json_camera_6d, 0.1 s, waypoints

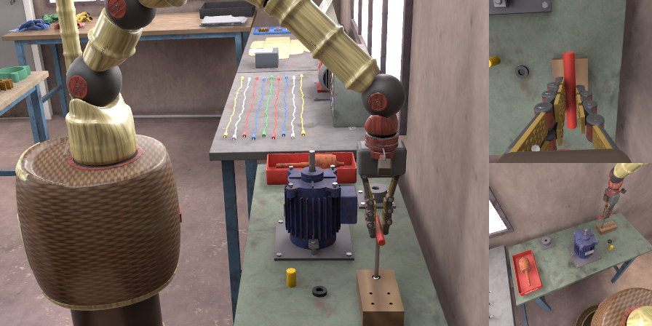R 277 127 1279, 5 92 39, 100 -2 -9, 13. Base. Camera 796, -5 -92 -39
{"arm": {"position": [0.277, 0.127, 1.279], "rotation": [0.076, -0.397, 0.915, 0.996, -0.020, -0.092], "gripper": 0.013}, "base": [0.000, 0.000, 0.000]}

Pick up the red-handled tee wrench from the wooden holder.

{"arm": {"position": [0.276, 0.114, 1.273], "rotation": [0.080, -0.398, 0.914, 0.996, -0.011, -0.092], "gripper": 0.000}, "base": [0.001, 0.000, 0.000]}
